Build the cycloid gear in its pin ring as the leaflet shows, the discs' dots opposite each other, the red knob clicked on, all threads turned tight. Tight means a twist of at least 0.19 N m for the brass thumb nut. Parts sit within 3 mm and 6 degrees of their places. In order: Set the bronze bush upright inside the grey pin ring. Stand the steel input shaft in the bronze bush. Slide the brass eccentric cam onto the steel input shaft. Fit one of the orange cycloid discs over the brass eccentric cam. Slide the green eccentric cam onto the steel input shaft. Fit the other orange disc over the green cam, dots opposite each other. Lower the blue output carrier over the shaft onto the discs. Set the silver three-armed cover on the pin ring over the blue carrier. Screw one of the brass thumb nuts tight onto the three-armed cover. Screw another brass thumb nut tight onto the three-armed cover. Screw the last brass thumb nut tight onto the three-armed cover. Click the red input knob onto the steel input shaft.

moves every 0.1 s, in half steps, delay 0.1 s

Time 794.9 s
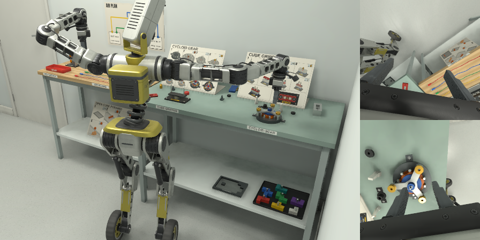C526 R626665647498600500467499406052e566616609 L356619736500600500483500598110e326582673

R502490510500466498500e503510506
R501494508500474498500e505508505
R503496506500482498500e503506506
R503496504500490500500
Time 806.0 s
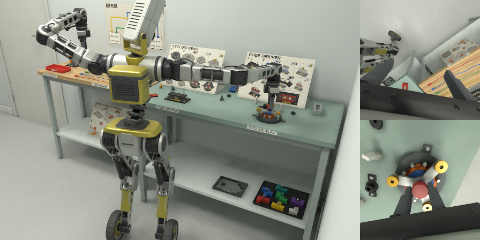C526 R624679657500600500494500400033e568619611 L356619736500600500483500598110e327582673

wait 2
R500500500
R500504500500500500517
R500506500
hold
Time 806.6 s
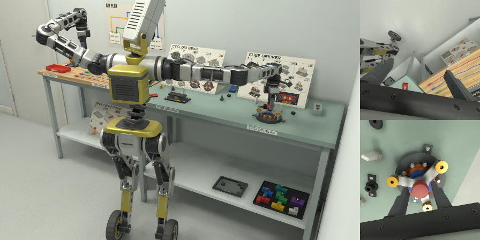C526 R624679657500600500493500400050e568619612 L356619736500600500483500598110e327582673

hold
R500496500
R500472500
R500450500500500500540
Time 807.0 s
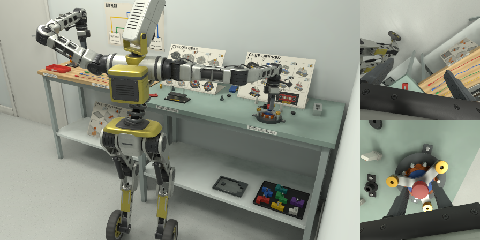C526 R624679657500600500494500400050e568619612 L356619736500600500483500598110e326582673

R498446498500500500540
R498454498500500500540
R500474500500502500524
hold
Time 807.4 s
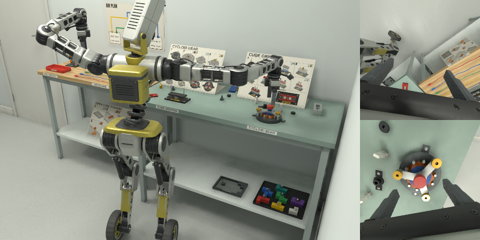C526 R623668657500600500493500400109e567618611 L356619736500600500483500598110e326582673

hold
R500500500
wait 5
Re502488502
hold
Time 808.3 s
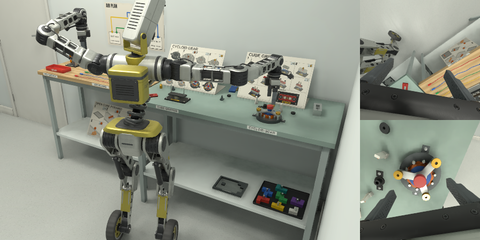C526 R624668657500600500493500400110e568618611 L356619736500600500483500598110e326582673

Re498482500
Re498480498
Re500480502
Re498482500
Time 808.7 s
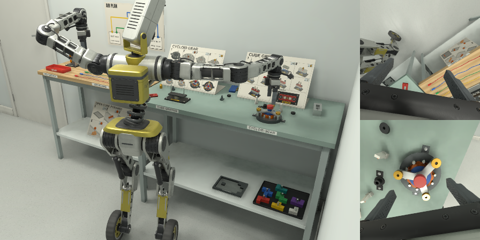C526 R624668657500600500493500400110e567615611 L356619736500600500483500598110e326582673

Re498482500
Re498478502
Re499476504
Re499478504
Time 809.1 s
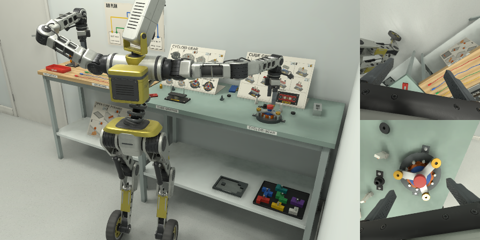C526 R624668657500600500493500400110e567610612 L356619736500600500483500598110e326582673

Re499480504
Re499476506
Re497474507
Re499478508
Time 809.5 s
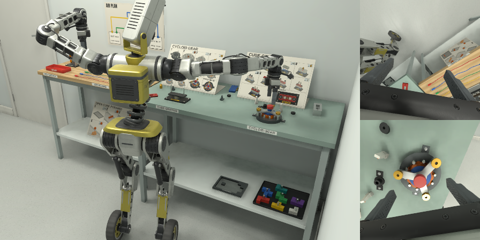C526 R624668657500600500493500400110e567606613 L356619736500600500483500598110e326582673

hold
hold
hold
R500472500
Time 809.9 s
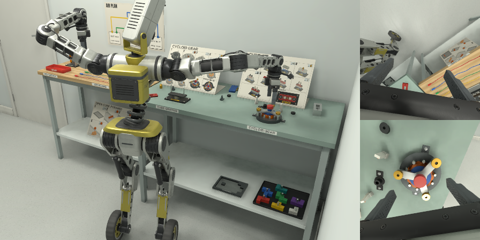C526 R624668657500600500493500400110e566603614 L356619736500600500483500598110e326582673

R500442500
R500412500500498500500
R500402500
R500414500
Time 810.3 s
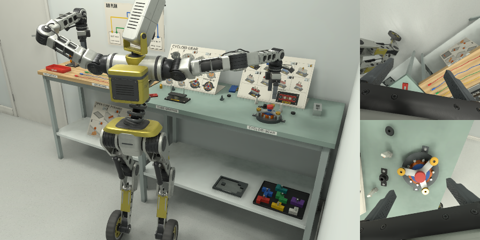C526 R624657657500600500493500400110e566601613 L356619736500600500483500598110e326582673

R500438500
R500468500
R500490500
hold
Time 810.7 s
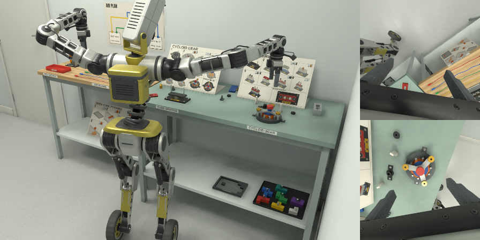C526 R624643657500600500494500400110e566598615 L356619736500600500483500598110e326582673

hold
hold
hold
hold
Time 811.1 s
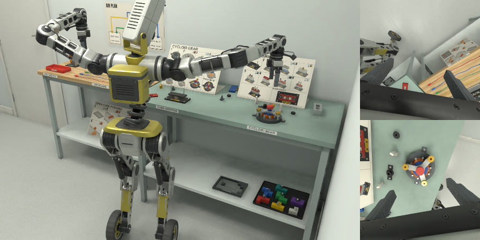C526 R624643657500600500494500400110e566598615 L356619736500600500483500598110e326582673

hold
hold
hold
hold
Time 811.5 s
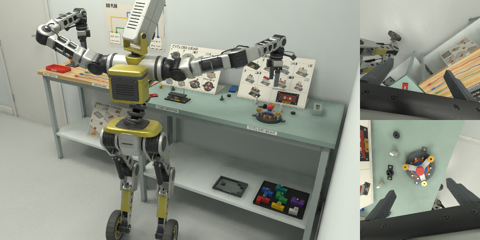C526 R624643657500600500494500400110e566598615 L356619736500600500483500598110e326582673

done
